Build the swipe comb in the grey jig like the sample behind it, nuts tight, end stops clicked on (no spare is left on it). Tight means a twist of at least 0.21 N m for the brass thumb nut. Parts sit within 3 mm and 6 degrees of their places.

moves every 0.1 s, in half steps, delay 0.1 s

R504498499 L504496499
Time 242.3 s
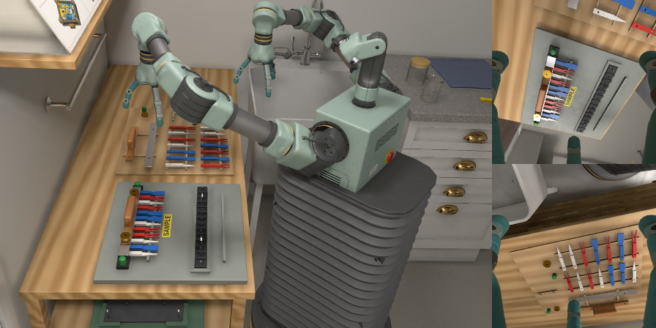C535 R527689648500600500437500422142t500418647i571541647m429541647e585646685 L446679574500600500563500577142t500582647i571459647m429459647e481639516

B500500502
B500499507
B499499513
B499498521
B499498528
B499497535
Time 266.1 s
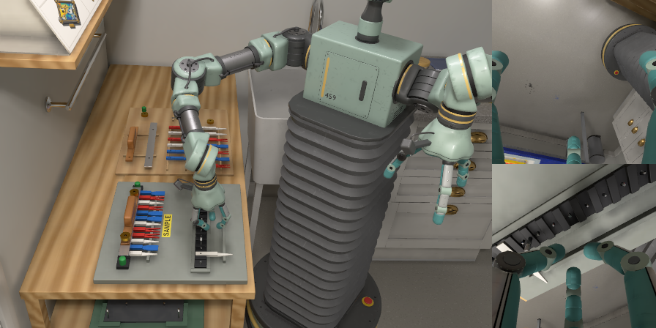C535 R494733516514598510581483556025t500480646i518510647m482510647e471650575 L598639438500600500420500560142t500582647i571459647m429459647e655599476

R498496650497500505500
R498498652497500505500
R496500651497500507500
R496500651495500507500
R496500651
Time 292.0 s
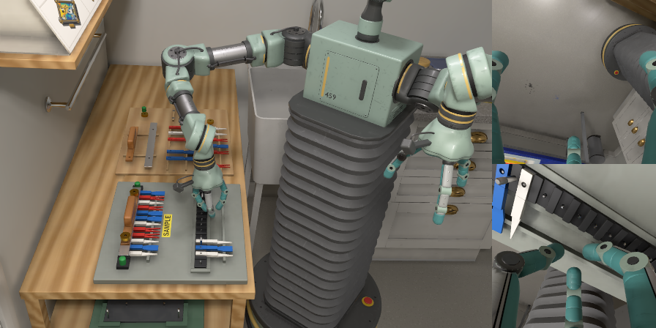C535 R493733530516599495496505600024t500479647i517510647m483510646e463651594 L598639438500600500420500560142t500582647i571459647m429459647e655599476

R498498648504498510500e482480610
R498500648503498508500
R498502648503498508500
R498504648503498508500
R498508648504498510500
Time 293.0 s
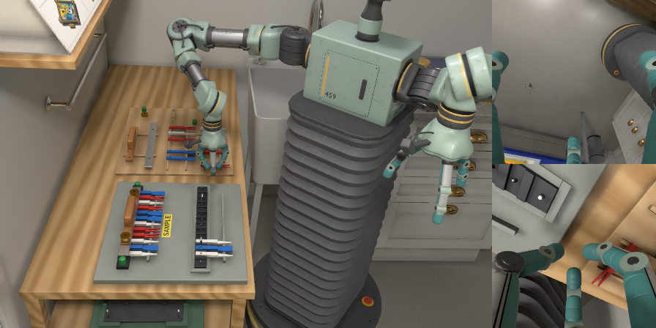C535 R491736586504600499493501600025t500479647i517510647m482510646e462648643 L598639438500600500420500560142t500582647i571459647m429459647e655599476

R500520613501498508500
R499524583
R500524553
hold
hold
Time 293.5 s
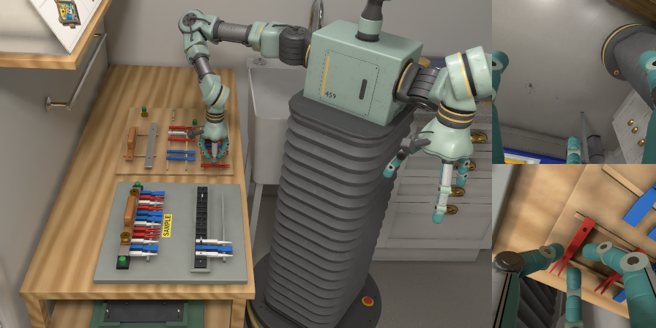C535 R491740604500600500492500600025t500479647i517510647m482510646e470647662 L598638438500600500420500560142t500582647i571459647m429459647e655599476

hold
R502500502
hold
hold
R506510499500502500500
R508520499
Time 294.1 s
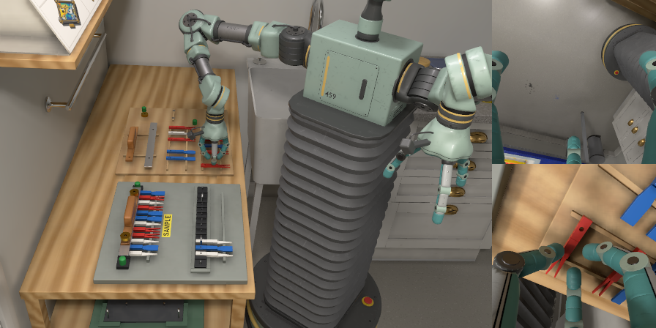C535 R491741605500600500492500600025t500479647i517510647m482510646e471648663 L598638438500600500420500560142t500582647i571459647m429459647e655599476

R508526499
R506524501
R504518499
R502512502
hold
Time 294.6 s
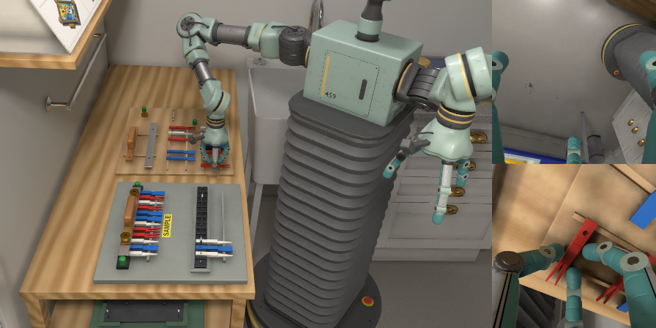C535 R492746605501600500493500600025t500479647i517510647m482510646e469649660 L598639438500600500420500560142t500582647i571459647m429459647e655599476

hold
hold
Rt500504500i497498500m503499501
Rt500505500i496498500m503498501
Rt500505500i496498500m504498500
Ri495497500m505497500
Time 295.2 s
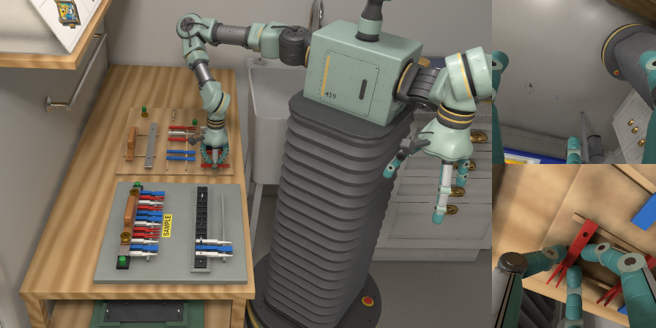C535 R492746605501600500493500600019t500483647i515509647m485509647e469649660 L598639438500600500420500560142t500582647i571459647m429459647e655599476

Ri499499499m502499499
Rt500505498i495496497m505496497
Rt500506497
Rt500507497i495496497m505496497
Rt500506498i496496498m504496498
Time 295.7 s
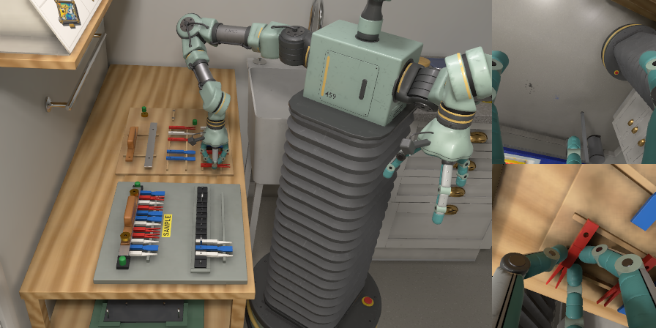C535 R492746605500600500493500600014t500484647i512508646m488508646e469649660 L598639438500600500420500560142t500582647i571459647m429459647e655599476

hold
hold
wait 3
R502498500t500506497i497495498m502495498
hold
hold
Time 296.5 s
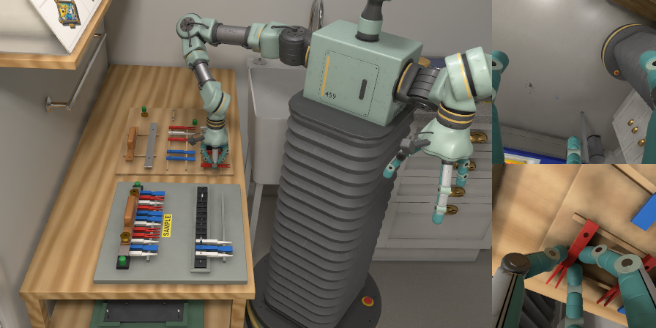C535 R492746605500600500493500600014t500484647i512508646m488508646e469649660 L598639438500600500420500560142t500582647i571459647m429459647e655599476

R502498500i496497498m505497498
hold
hold
R503478495
R504460485
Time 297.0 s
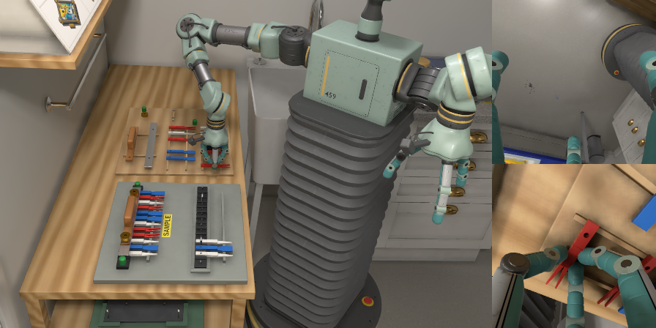C535 R492746605500600500493500600011t500484647i510508646m491508645e469650659 L598639438500600500420500560142t500582647i571459647m429459647e655599476

R503446457
R502446427502500498500
R503452396501502494500
R504458374501502492500
R506462363500502490500
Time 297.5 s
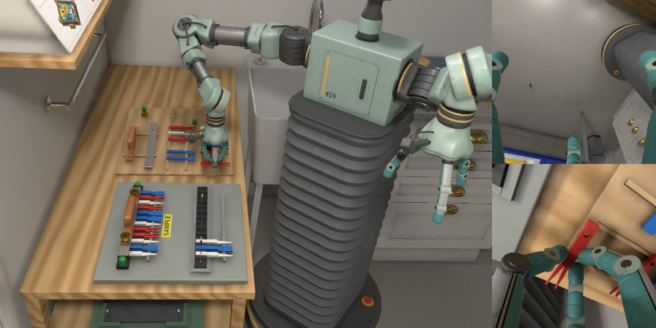C535 R492738593502600500493500600011t500484647i510508646m491508645e466649653 L598638438500600500420500560142t500582647i571459647m429459647e655599476

R505466359500502490500
R507470357501500492500
R507474357501500492500
R507478355499500492500
R507482355498502490500e500502364
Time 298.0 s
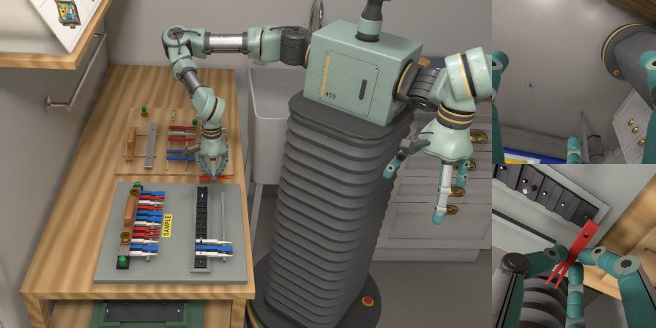C535 R493732567508600501494499600011t500484647i510508646m491508645e460649628 L598639438500600500420500560142t500582647i571459647m429459647e655599476

R507488355498502490500e508500363
R507492355498502490500e516506364
R505494355501502492500
R505496355499502492500
R505498359499502492500
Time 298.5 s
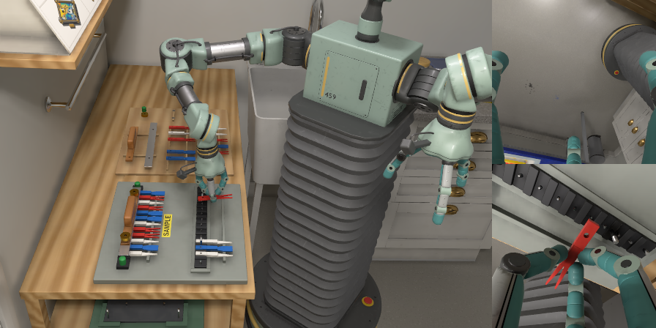C535 R494731539514599501495499600011t500484647i510508646m491508645e461649603 L598639438500600500420500560142t500582647i571459647m429459647e655599476

R506500365499500492500
R506512386499500492500
R503526408
R503540441
R501544469
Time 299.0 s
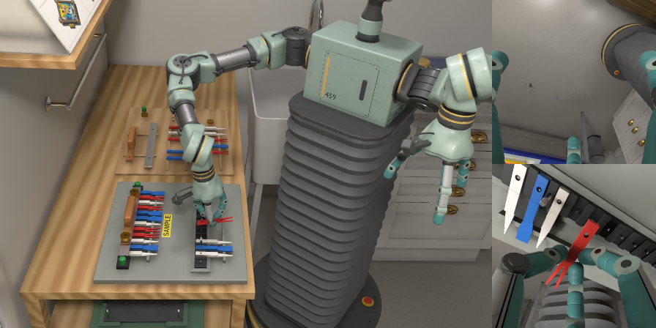C535 R495733515519598501495499600011t500484647i510508646m491508645e468653582 L598639438500600500420500560142t500582647i571459647m429459647e655599476

R500534490
hold
R500506502
hold
hold
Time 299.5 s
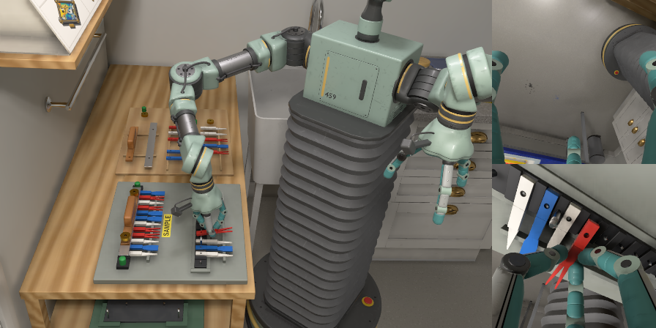C535 R495738512519598501495500600011t500484647i510508646m491508645e471657578 L598639438500600500420500560142t500582647i571459647m429459647e656599476

R501500504494502501500
R499504508488504500500
R499506508
R499506508
R501506504
R501506504498500500500
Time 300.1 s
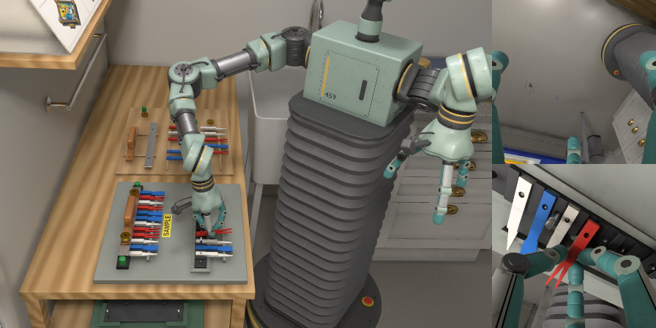C535 R495740513519598496497505600011t500484647i509508646m491508645e469658581 L598639438500600500420500560142t500582647i571459647m429459647e655599476

R500506502
R500504502
hold
hold
hold
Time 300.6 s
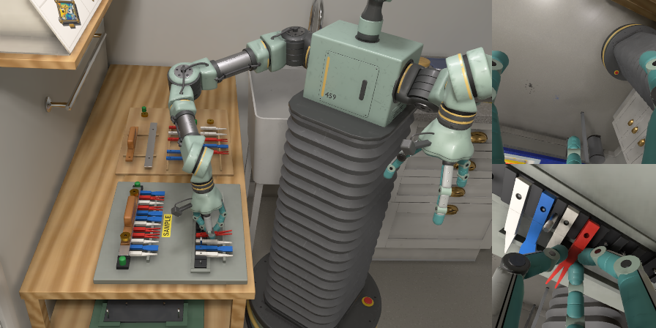C535 R494741513519598495497506600011t500484647i509508645m491508645e469659581 L598639438500600500420500560142t500582647i571459647m429459647e655599476

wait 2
R500498502t500504498m501497499
Rt500501500i499499500m500499500
Rt500499500i501500500m499500500
Rt500498500i502501500m498501500
Rt500497500i503502500m497502500
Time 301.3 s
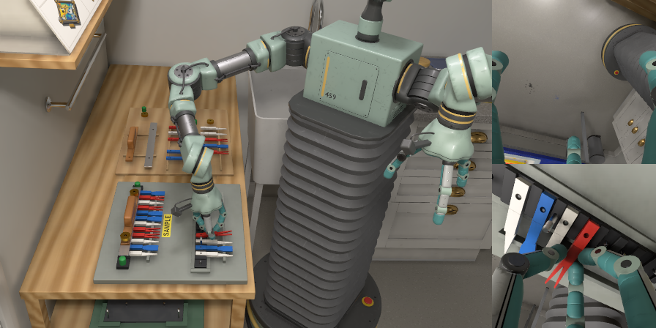C535 R494741513519598495497506600013t500482647i510508646m491508645e469659581 L598639438500600500420500560142t500582647i571459647m429459647e655599476

Rt500497500i504502500m496502500
Rt500497500
Rt500496500
R501494504
R501478506
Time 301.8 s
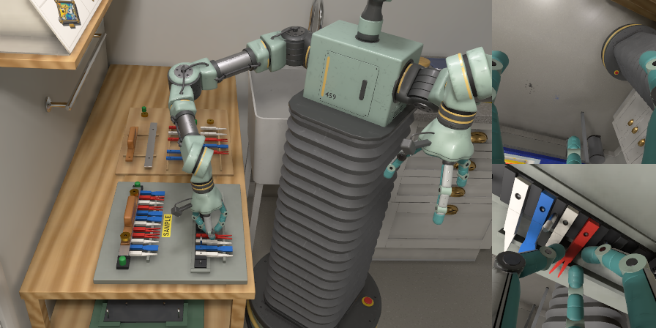C535 R494741513519598495497506600020t500480646i514510646m487510645e469659581 L598639438500600500420500560142t500582647i571459647m429459647e655599476

R501458516t500497501
R498450539500500502500t500499500i501500500m499501500
R497452569t500501500i502500501m497500501
R497468604501498504500t500502500i503500501m497500501
R497480630501498506500t500502500m497500501
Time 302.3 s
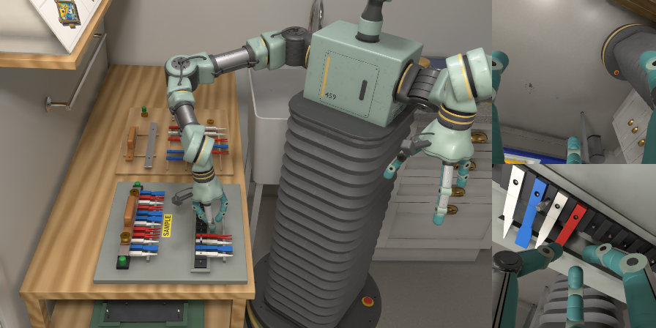C535 R494734518518598495496506600023t500478647i515510646m485511646e467655585 L598639438500600500420500560142t500582647i571459647m429459647e655599476

R497492646503498508500
R496496653503500508500i501500500
R496498653503500508500i501500500m499500500
R496498653
R496500653503498506500
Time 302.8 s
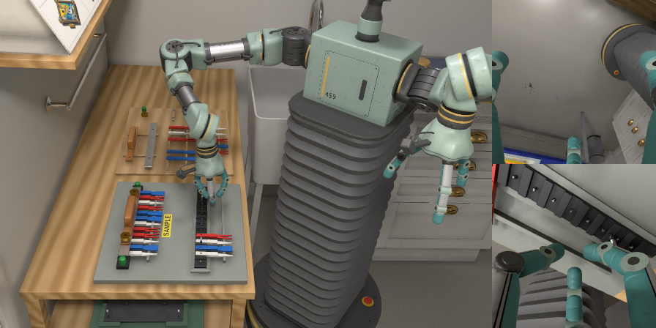C535 R493733546513599496496504600025t500479647i517510647m483511646e461652607 L598639438500600500420500560142t500582647i571459647m429459647e655599476

R496502653503498508500
R497504655503498508500
R498506652503498508500
R496508653501498508500
R498508652501498508500
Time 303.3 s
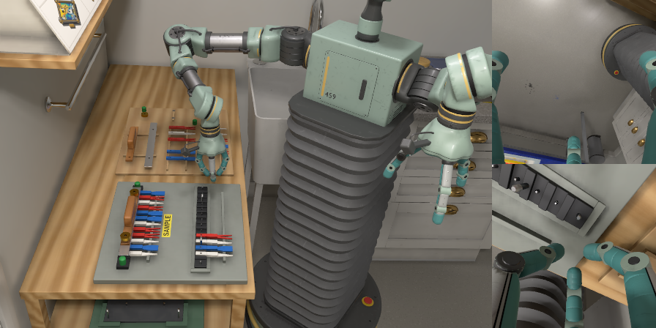C535 R492734574509600498494503600025t500479647i517510647m483511646e461650634 L598639438500600500420500560142t500582647i571459647m429459647e655599476

R498508652503498508500
R498508652503498508500
R496510653503498508500
R496510651503500508500
R497510644503500508500e588470632
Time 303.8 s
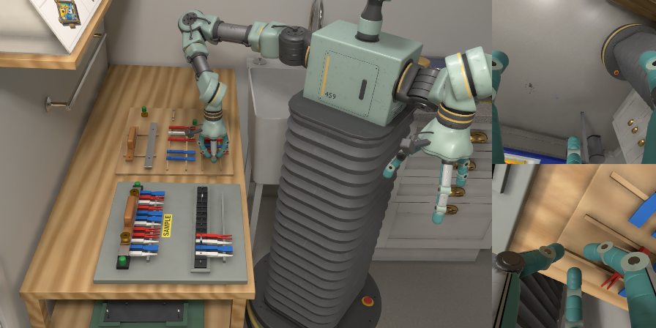C535 R491736603504600499493501600025t500479647i517510647m483511646e470647662 L598638438500600500420500560142t500582647i571459647m429459647e655599476

R497512632e588474615
R501518603501498506500
R502524573
R502520540
hold
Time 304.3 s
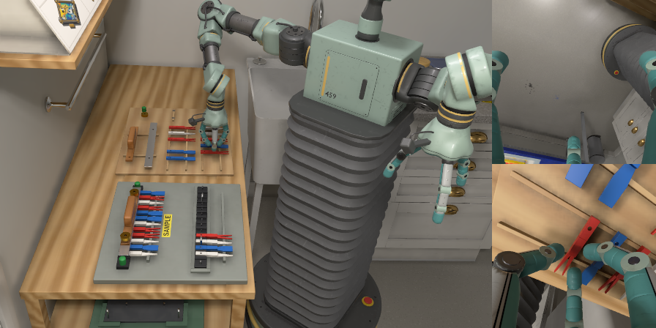C535 R491740624500600500492500600025t500479647i517510647m483511646e485643683 L598638438500600500420500560142t500582647i571459647m429459647e655599476

hold
hold
R500498502
hold
R500500502
R500510500
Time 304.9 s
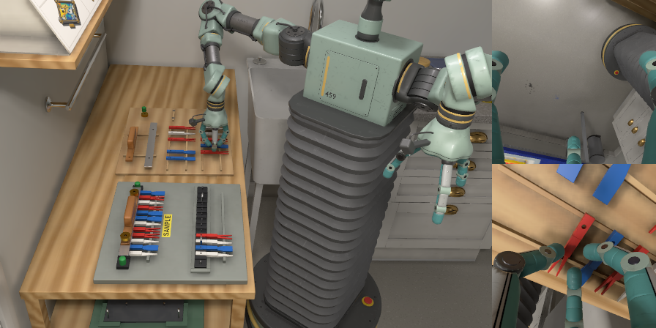C535 R490741626500600500492500600025t500479647i517510647m483511646e486642684 L598639438500600500420500560142t500582647i571459647m429459647e655599476

R500520500
R500524500
R502524502
R502518502
R502512502e483500484
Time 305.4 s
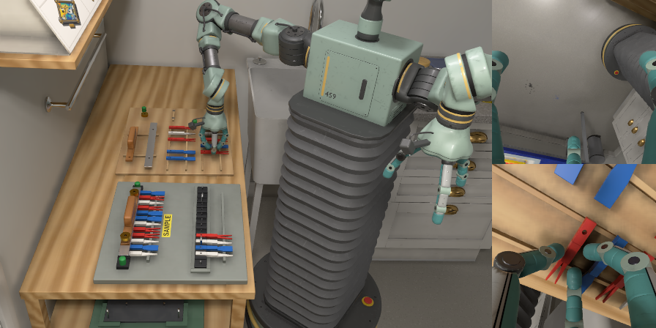C535 R490745626500600500492500600025t500479647i517510647m483511646e484643682 L598639438500600500420500560142t500582647i571459647m429459647e655599476

hold
hold
hold
hold
hold
Rt500504500i497498500m503498500
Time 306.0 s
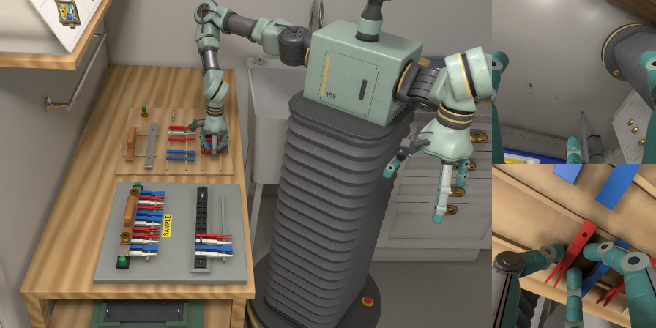C535 R490746626500600500492500600025t500479647i517510647m483510646e482643680 L598639438500600500420500560142t500582647i571459647m429459647e655599476

Rt500505500i496497500
Rt500505500i496497500m504497500
Ri496497500m504497500
Rt500503499i498498499m502498499
Rt500505497i495497497m505497497
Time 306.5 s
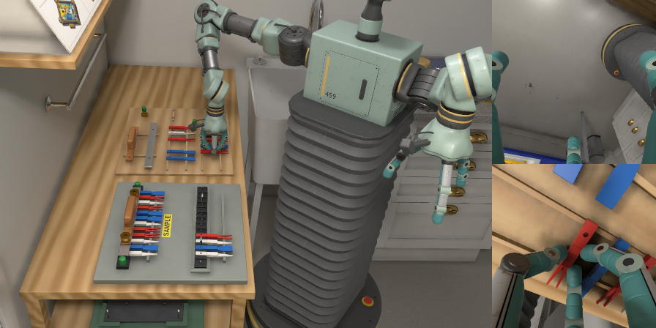C535 R490746626500600500492500600017t500483647i514508647m486509647e482643680 L598639438500600500420500560142t500582647i571459647m429459647e655599476

hold
Rt500507497i495496497m505496497
Rt500506498i496496498m503496498
hold
hold
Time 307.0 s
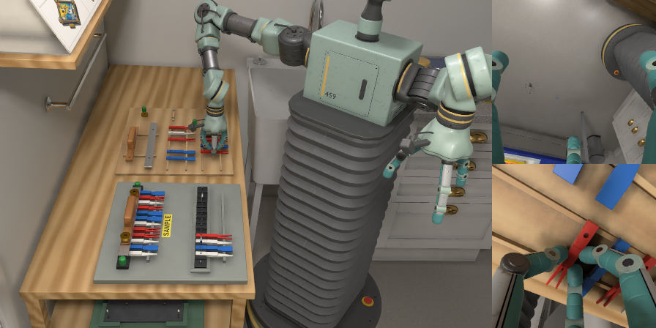C535 R490746626500600500492500600014t500484647i512508646m488508646e482643680 L598639438500600500420500560142t500582647i571459647m429459647e655599476

R501478494
R501460484
R502450453500502498500i497495499m502495499
R504452422501502496500
R506460390501502494500
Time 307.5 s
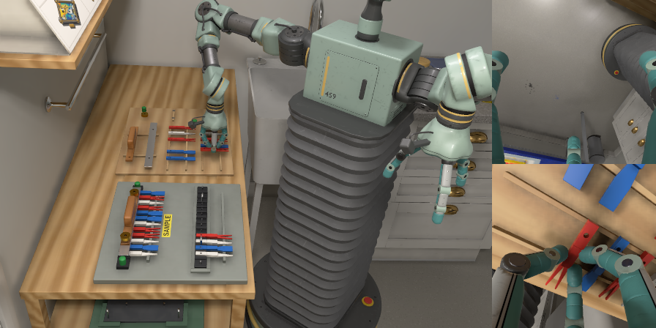C535 R490741622500600500493500600014t500484647i512508646m487508646e483643681 L598638438500600500420500560142t500582647i571459647m429459647e655599476

R505466368501500492500
R507472357501500492500
R506474353501500492500i498495497
R508476353501502492500
R508474353499502492500e445514347
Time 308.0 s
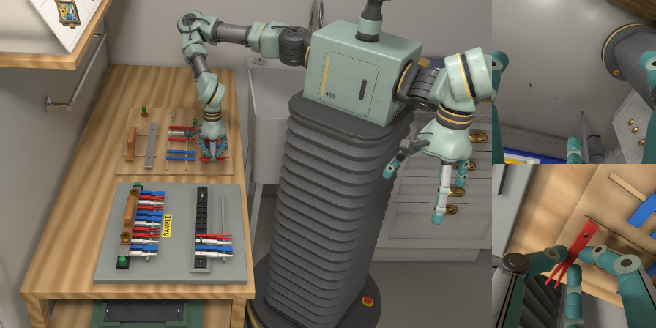C535 R491736597505600501493500600014t500484647i512508646m487508646e469648661 L598639438500600500420500560142t500582647i571459647m429459647e655599476

R508476353499502492500i496497498m504497498e455506345
R506476353e465506348
R506480353499500494500e475504348
R507482357499500492500
R505486371
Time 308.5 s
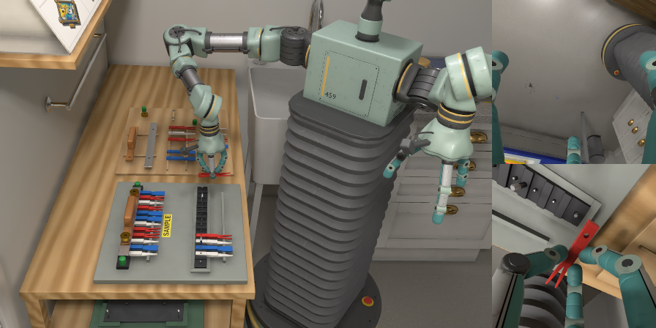C535 R492732569510599501494500600014t500484647i511508646m488508646e461650633 L598639438500600500420500560142t500582647i571459647m429459647e655599476

R505488392499502494500
R505494418
R506496434499500496500
R505498432499500496500
R505500418499500496500
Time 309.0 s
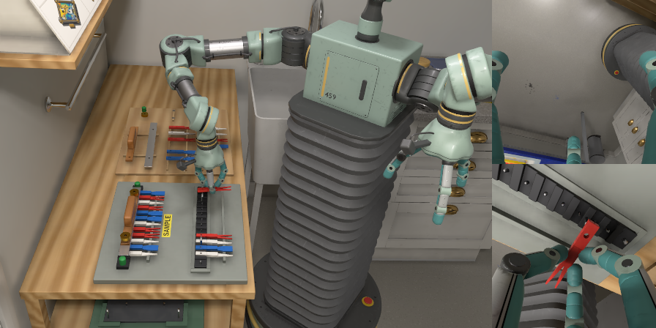C535 R493731550514599501495500600014t500484647i511508646m488508646e460651613 L598639438500600500420500560142t500582647i571459647m429459647e655599476

R503504394499500494500
R504510376501502494500
R505518369501502494500
R506524377499502494500
R505532408
